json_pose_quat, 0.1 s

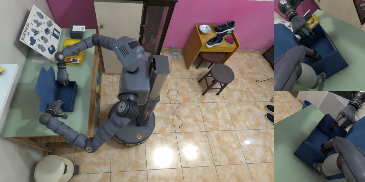R 543 -95 48, 0 10 -100, -11 99 9, 4, tips 16 35 124, 23 55 124, 6 54 123, -10 44 56, -22 41 50. L 542 122 54, 3 -18 -98, -1 98 -18, 23, tips 16 -30 123, 24 -68 125, 7 -68 124, -10 -41 60, -21 -39 56. Base. Camera 88 562 1184, -8 -47 -88, -100 1 8
{"right": {"position": [0.543, -0.095, 0.048], "rotation": [0.004, -0.056, 0.997, 0.047], "gripper": 0.004, "thumb": [0.016, 0.035, 0.124], "index": [0.023, 0.055, 0.124], "middle": [0.006, 0.054, 0.123], "ring": [-0.010, 0.044, 0.056], "little": [-0.022, 0.041, 0.050]}, "left": {"position": [0.542, 0.122, 0.054], "rotation": [0.014, -0.008, 0.996, -0.088], "gripper": 0.023, "thumb": [0.016, -0.030, 0.123], "index": [0.024, -0.068, 0.125], "middle": [0.007, -0.068, 0.124], "ring": [-0.010, -0.041, 0.060], "little": [-0.021, -0.039, 0.056]}, "base": [0.000, 0.000, 0.000]}

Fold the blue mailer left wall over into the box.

{"right": {"position": [0.543, -0.096, 0.041], "rotation": [-0.004, -0.055, 0.997, 0.050], "gripper": 0.000, "thumb": [0.017, 0.058, 0.115], "index": [0.021, 0.042, 0.118], "middle": [0.006, 0.050, 0.120], "ring": [-0.010, 0.043, 0.056], "little": [-0.021, 0.041, 0.050]}, "left": {"position": [0.543, 0.122, 0.042], "rotation": [0.004, -0.008, 0.999, -0.052], "gripper": 0.003, "thumb": [0.016, -0.036, 0.122], "index": [0.023, -0.063, 0.124], "middle": [0.007, -0.064, 0.124], "ring": [-0.010, -0.041, 0.062], "little": [-0.021, -0.040, 0.055]}}
